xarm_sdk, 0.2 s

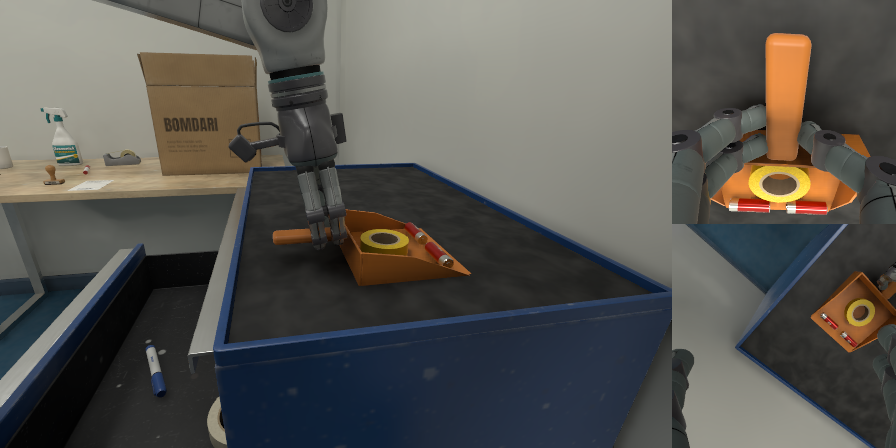R 577 -62 1260, 0 0 -100, 0 100 0, 126, tips 0 -75 146, 12 74 147, -12 74 147. L 573 162 999, 12 -12 -98, 70 71 0, 17, tips 0 17 145, 12 -18 146, -12 -18 146. Camera 262 -63 1159, 77 52 -37, 56 -83 1
right.set_servo_cartesian([576.9, -62.4, 1259.5, -179.9, -0.1, 179.9])
right.set_gripper_position(850)
right.move_thumb(0.0, -74.9, 145.6)
right.move_index(11.5, 73.6, 146.7)
right.move_middle(-11.5, 73.6, 146.7)
left.set_servo_cartesian([572.7, 161.8, 998.9, 179.9, 10.0, 135.4])
left.set_gripper_position(117)
left.move_thumb(0.0, 16.8, 144.7)
left.move_index(11.5, -17.6, 146.0)
left.move_middle(-11.5, -17.6, 146.0)

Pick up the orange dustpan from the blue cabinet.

right.set_servo_cartesian([576.9, -62.5, 1259.6, -179.9, -0.1, 179.9])
left.set_servo_cartesian([572.0, 161.5, 1000.3, 179.9, 10.0, 135.4])
left.set_gripper_position(18)
left.move_thumb(0.0, -14.2, 126.0)
left.move_index(11.5, 7.6, 133.9)
left.move_middle(-11.5, 7.4, 133.8)
